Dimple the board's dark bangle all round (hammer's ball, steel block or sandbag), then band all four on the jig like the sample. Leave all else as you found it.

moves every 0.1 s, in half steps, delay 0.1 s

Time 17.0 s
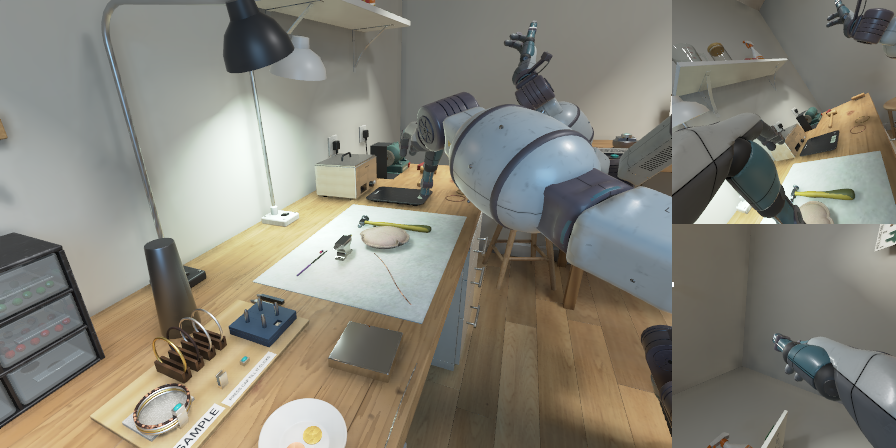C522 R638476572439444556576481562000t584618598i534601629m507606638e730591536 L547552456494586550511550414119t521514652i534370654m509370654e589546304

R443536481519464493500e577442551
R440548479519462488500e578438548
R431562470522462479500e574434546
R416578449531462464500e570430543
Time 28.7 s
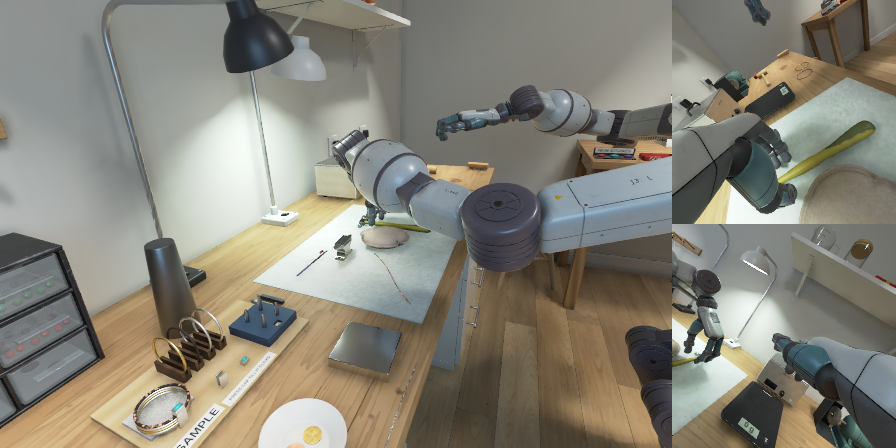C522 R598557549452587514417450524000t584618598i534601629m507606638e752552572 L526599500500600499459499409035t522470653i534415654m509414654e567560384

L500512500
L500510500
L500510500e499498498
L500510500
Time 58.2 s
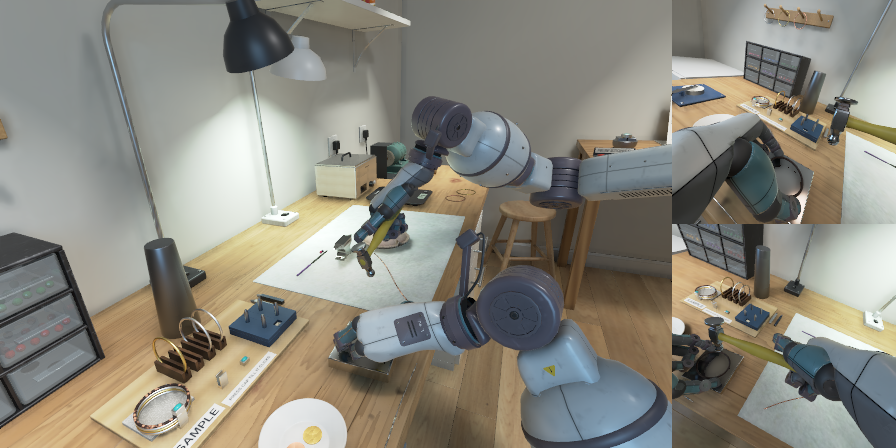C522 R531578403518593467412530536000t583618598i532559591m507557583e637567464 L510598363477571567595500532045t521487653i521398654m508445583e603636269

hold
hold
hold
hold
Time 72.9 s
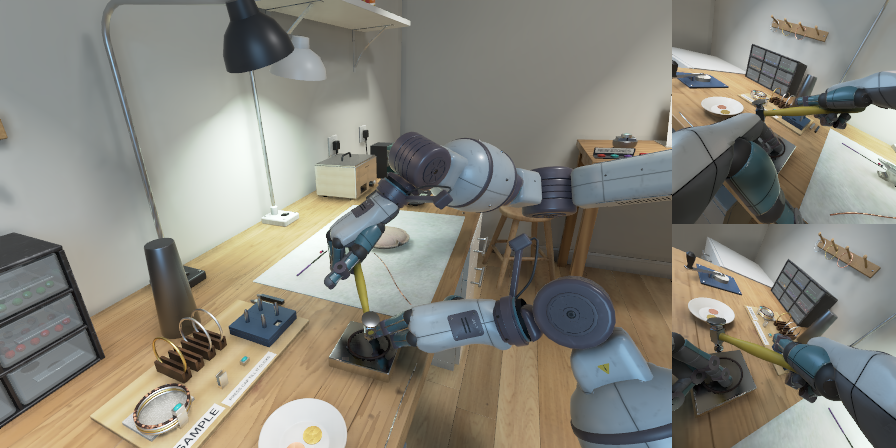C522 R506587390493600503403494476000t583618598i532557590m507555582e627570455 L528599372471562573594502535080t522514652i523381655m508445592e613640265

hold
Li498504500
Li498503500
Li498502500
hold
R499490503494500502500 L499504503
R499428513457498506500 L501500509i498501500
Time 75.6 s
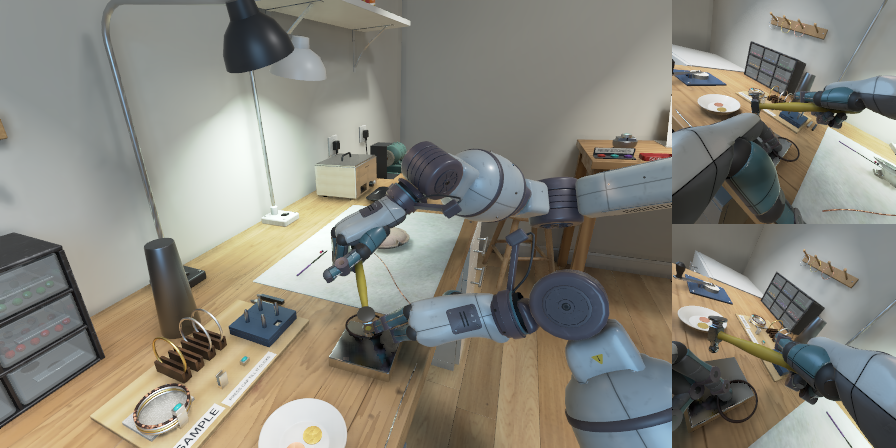C522 R505587390480598499404480480000t581620597i532554587m507553580e632577455 L528599375472562573594501535080t522514651i522381655m508445592e613640268

R486498504503500508500 L499496484501502497500
R488500503503500508500 L500498474501504497500i499501500
R496498500 L499500468502504499500
L499502465500504500500i499498499e499498458
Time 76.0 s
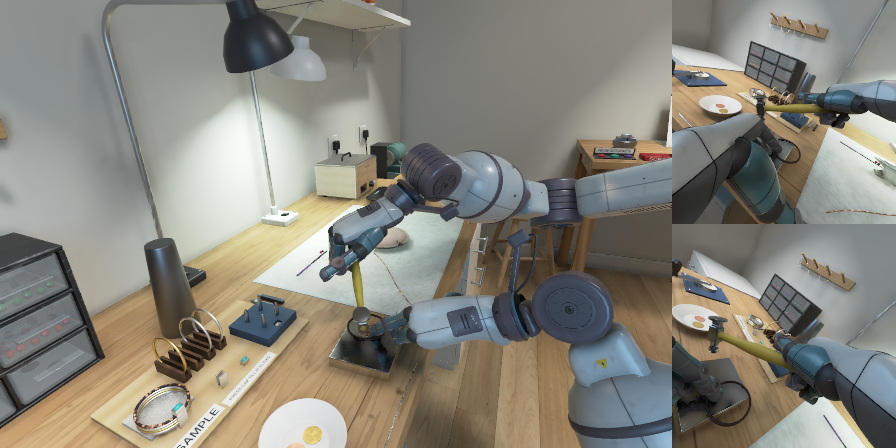C522 R503587391477597500405477480000t581620597i532554587m507553580e632578455 L528598372473562574594500534079t522514651i521384656m508445592e612640266

L499502465500504500500e498496456
L498504466500504500500i499498499e499496458
L497504469502504499500i500499500e504496462
L501504487i500500501
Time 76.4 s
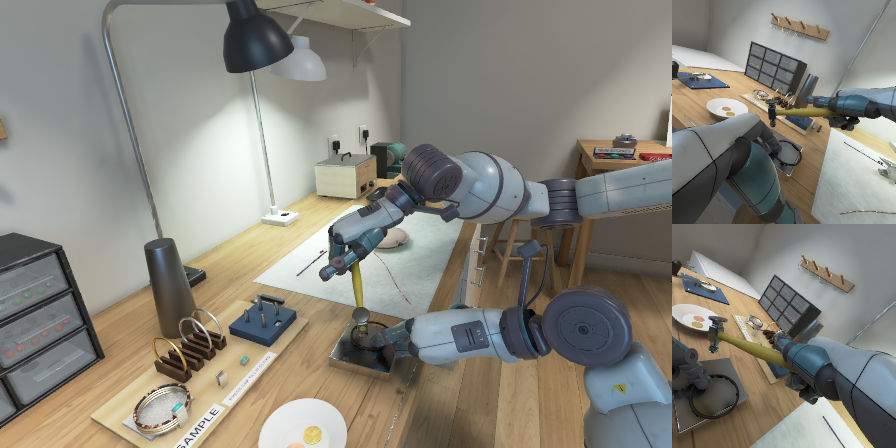C522 R503587391476597501405476479000t581620597i532554587m507553580e632578455 L528598365475562574595501531080t522514651i521382655m508445592e613639257

L502502506
L504500526499500498500i499500500
L506500532
L506500532i499499499
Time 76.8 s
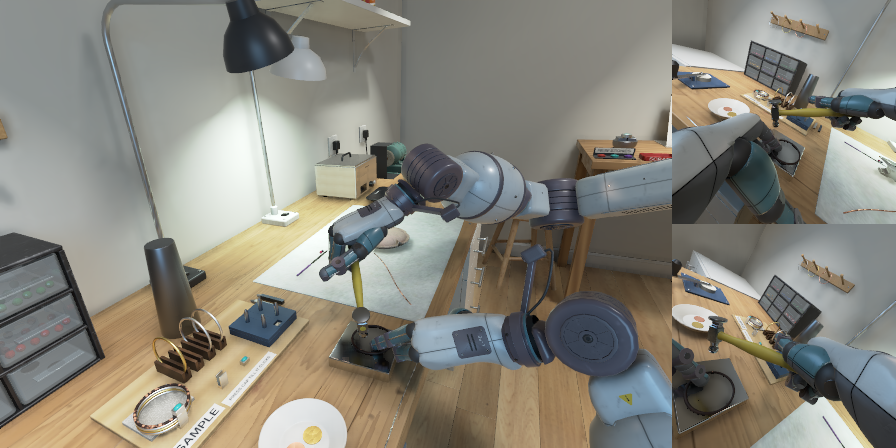C522 R503587391476597501405477479000t581620597i532554587m507553580e632578455 L528599365476562575595500530080t522514651i522381656m508445592e613639256

L506500532i499498499
L505502530
L503504524
L502504515
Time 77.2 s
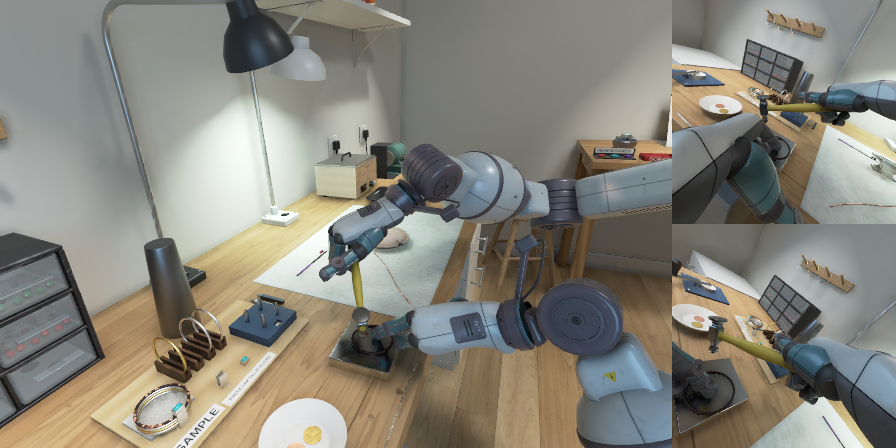C522 R503587391476597501405477479000t581620597i532554587m507553580e632578455 L530598371476562575595500530081t522514651i522378655m508445592e612640263

hold
Li500503501
hold
Li500504501
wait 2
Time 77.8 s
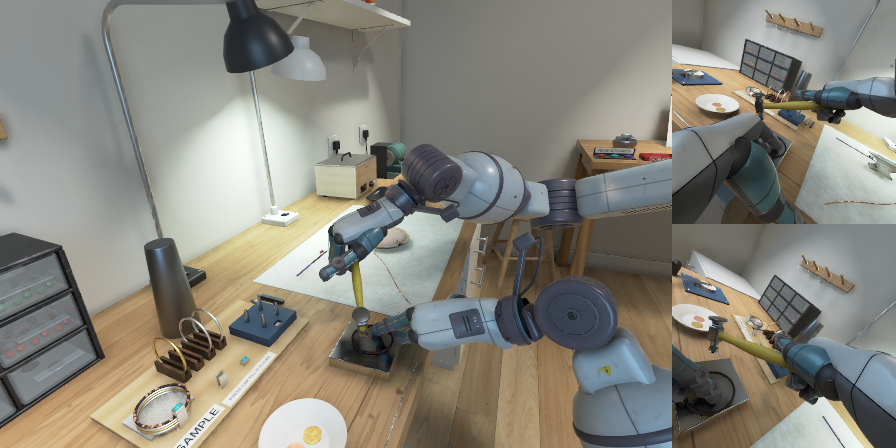C522 R503587391476597501405477479000t581620597i532554587m507553580e632578455 L530599373476562575595500530081t522513652i522378655m508445592e613640264

R503456512477496519500 L504496507
R505414527455494538500 L507490512i499503500e489496509
R511388540442492551500 L509494514e493498507
R511396536444492550500 L506502510i500494499
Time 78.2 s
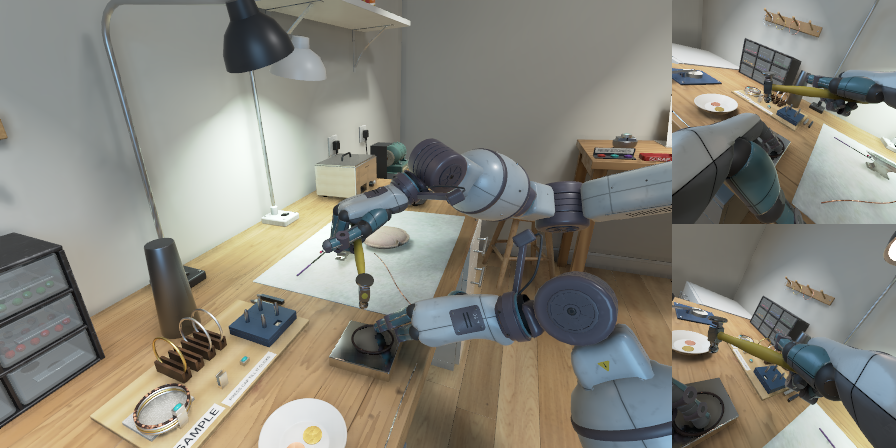C522 R503576393461591483411459483000t581620597i532554587m507553580e638581457 L531598375476562575595500530079t522513652i522382655m508445592e612640265

R507434522462496533500 L503510505i500489498
R500492507491498515500
R491616489539498506500e515524490
R484728479579500505500e516550473 L499502498
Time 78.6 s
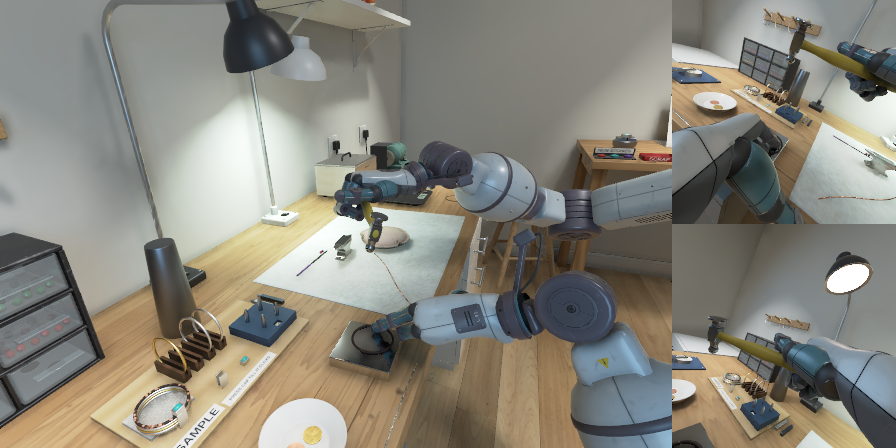C522 R503565396446577465421440490000t581620597i532554587m507553580e649588459 L531599376476562575595500530085t522514652i522372653m508445592e612640266

R489722479573500504500 Li500499500
R495610489536500501500
R503500501508510483500i501501494
R506468501502526458500
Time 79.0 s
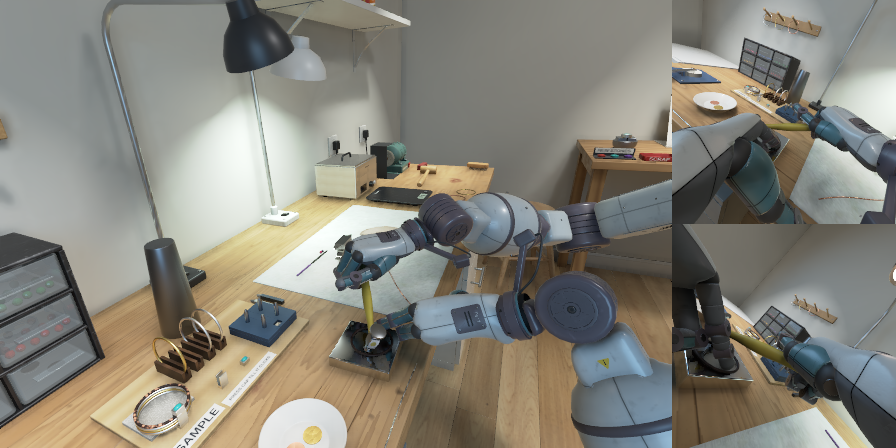C522 R501597394445583495422446469000t579623593i532554586m507552581e651595455 L532599376476562575595500530084t522513652i522372653m508445592e612640266

R507436503502536442500
R511428498499532449500i500501494m500504493
R509452499500520469500
hold
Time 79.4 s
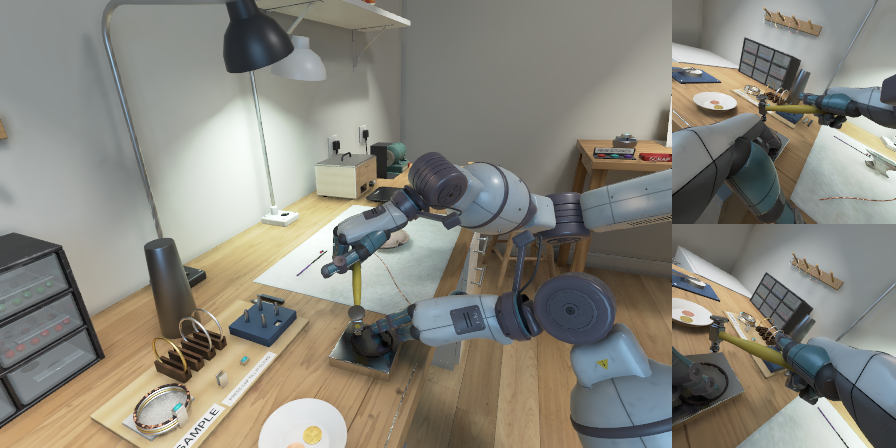C522 R504588395474597501404475487000t581620596i532553586m507552580e637587452 L531599375476562575595500530084t522513652i522372653m508445592e612640266

Rm501504493
Ri501501494
hold
R502498499
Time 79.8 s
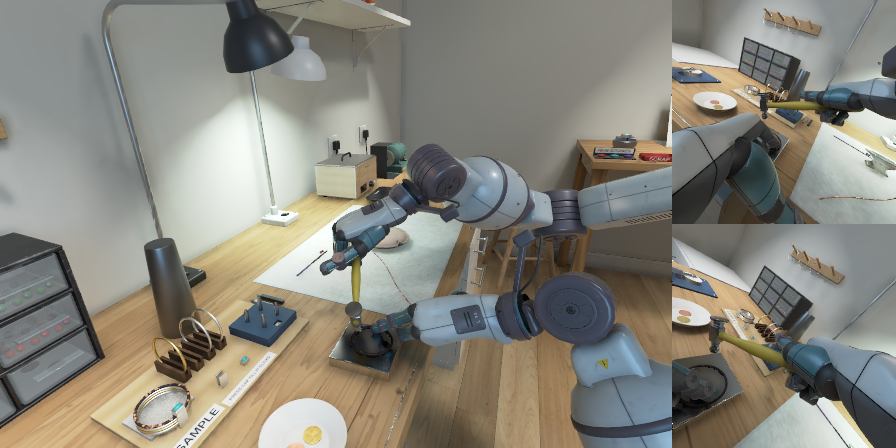C522 R504587395477597503403477488000t581620596i532552585m507552579e634585452 L531599376476562575595500530084t522513652i522372653m508445592e612640266

Rm500504493
R502498499i500501494
R502498499
Ri500501494
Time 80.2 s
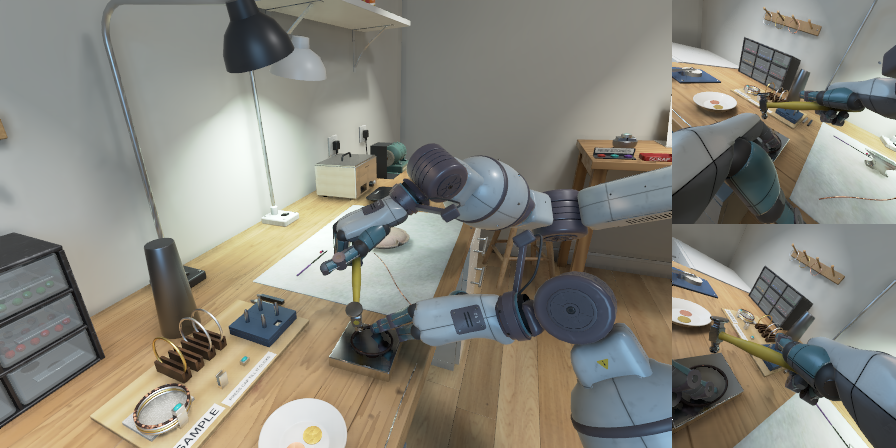C522 R504587395477597503403477488000t580620596i532552584m507552579e634585452 L531599376476562575595500530084t522513652i522372653m508445592e612640266

Ri501502494
Ri501502494
Ri500501495
Ri500501495
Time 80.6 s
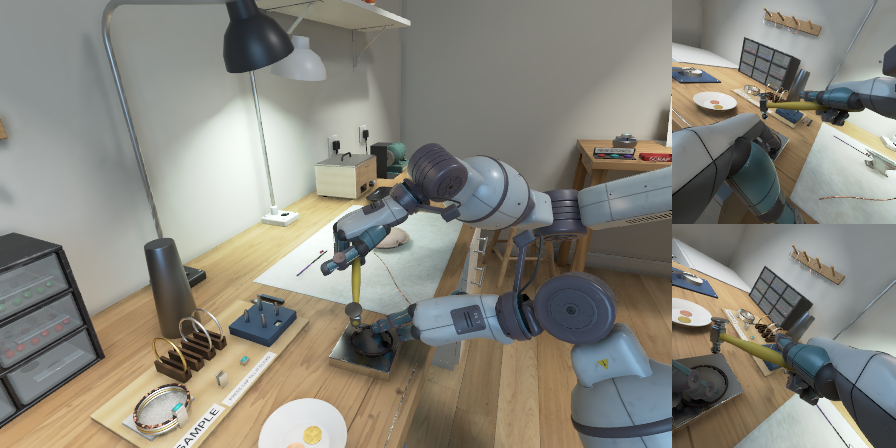C522 R505587395477597503403477488000t581620597i532550579m506552579e634585452 L531599376476562575595500530084t522513652i522372653m508445592e612640266

R500498500498500501500i500501495
R502468503484496515500 L501496494500506500500
R505426508464490537500i500501496 L503494486500512500500
R508396516450488553500e579544521 L505494482500514500500
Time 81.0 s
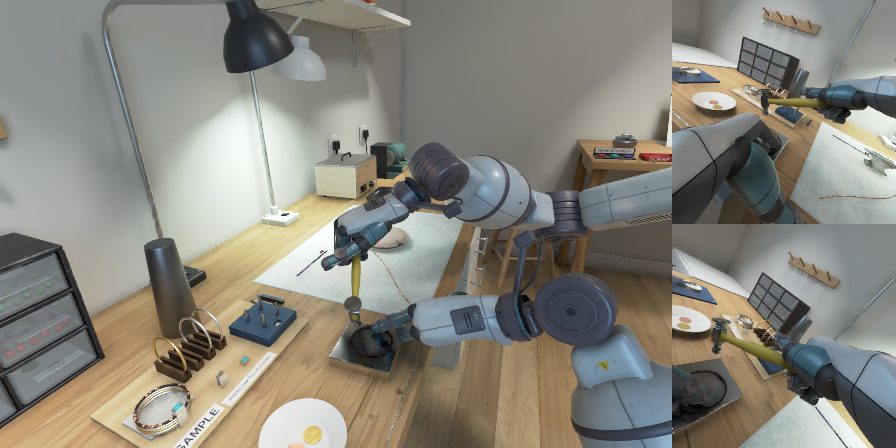C522 R504584395471595496405470488000t581619597i532549575m506552579e635586452 L531599375478562575596500528084t522513652i522372653m508445592e612640265

R508390516447486559500e577550513 L507500484500512500500
R506418513459490544500i500502498e554540504 L504504491
R503466505e527526497
R490584495525498506500e516522492
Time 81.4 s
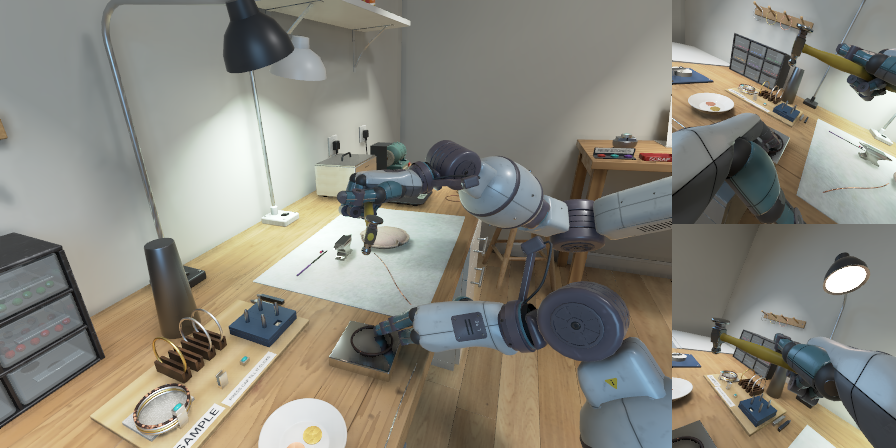C522 R505564396444576467421439495000t581619597i532549573m506552579e649594455 L533599372483562577598500521084t522513652i522372653m508445592e611639258

R476720484575500500500i500502499e517540478
R478740483581500497500
R489634490544498498500
R503508501509508485500e478482502
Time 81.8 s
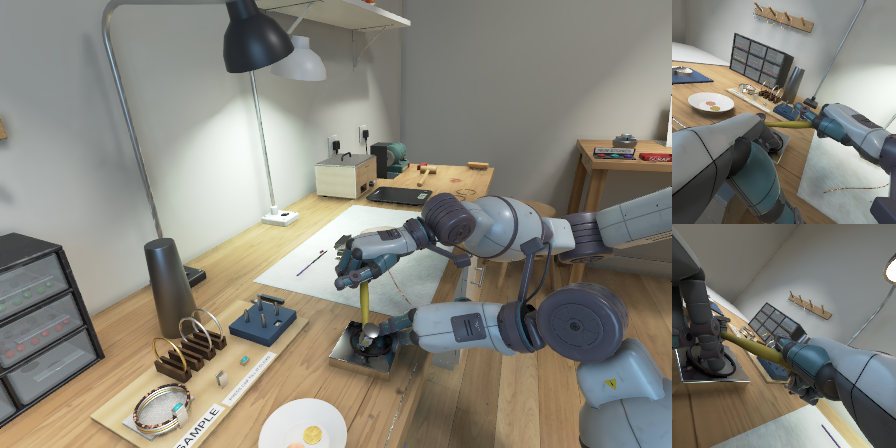C522 R501596395444583496421445473000t581620597i532549573m506552580e651600451 L532599372483562577598500522084t522513652i522372653m508445592e611639258

R508472505501526460500i500502499e439454501 L500502500
R506436506496538441500e400430492
R511428503492536446500
R512450500496522467500
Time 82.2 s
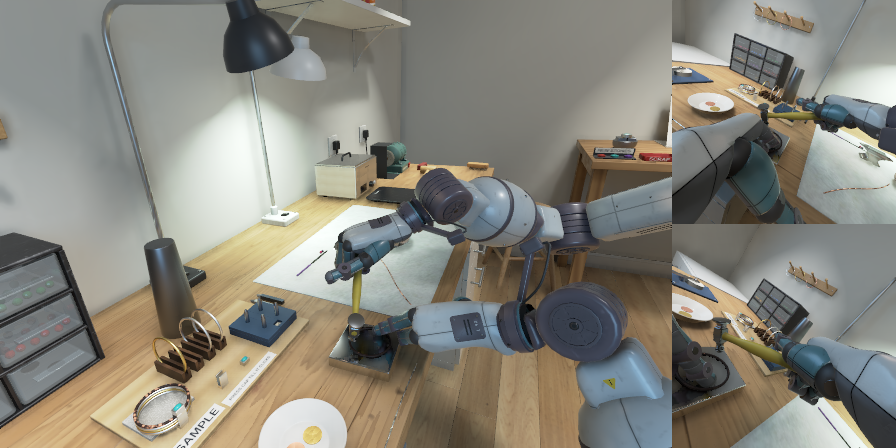C522 R503591396468595501406468488000t581620597i532550572m506552579e642594451 L532599372483562577598500522084t522513652i522372653m508445592e611639258

R507480500
hold
hold
hold
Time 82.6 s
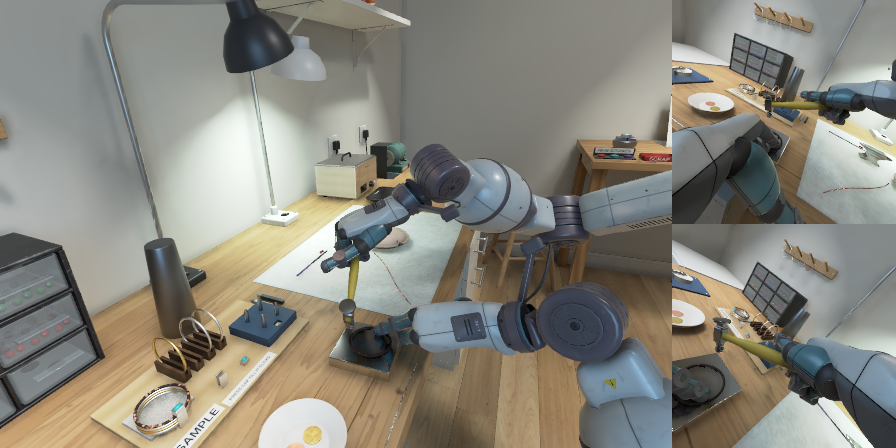C522 R505587396477597502403477494000t581620597i532550572m506552579e634588450 L532599373483562577598500521084t522513652i522372653m508445592e611639258

hold
hold
hold
R507456503480494517500 L501496490500508500500
R513414506461490536500 L501494483500514500500
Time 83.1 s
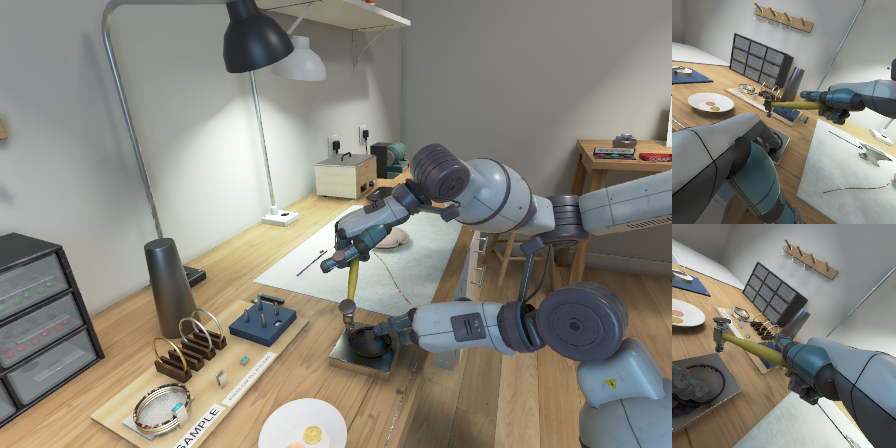C522 R505587396477597503403477494000t581620597i532550572m506552579e634588450 L532599372483562577598500521084t522513652i522372653m508445592e611639258

R521388511450488548500 L503496482500514500500
R519396507453490546500 L504502488500510500500
R511432507467494530500 L500506493500506500500
R501494502491496513500
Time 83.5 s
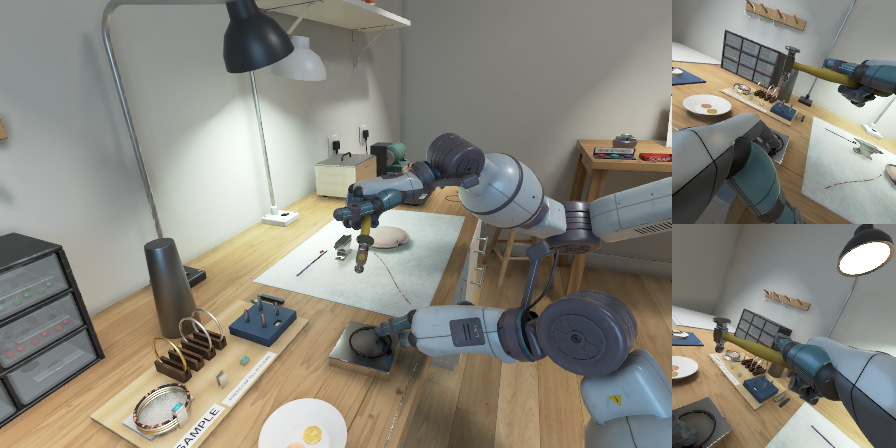C522 R507571396456587478411454496000t581619597i532550572m506552580e645595452 L533598370489562578599500514084t522513652i522372653m508445592e609637252

R482634497543498497500e517516497 L499502498
R469744496583498490500e513530483
R476712496572498490500e508530479
R492586498532502494500e496512486
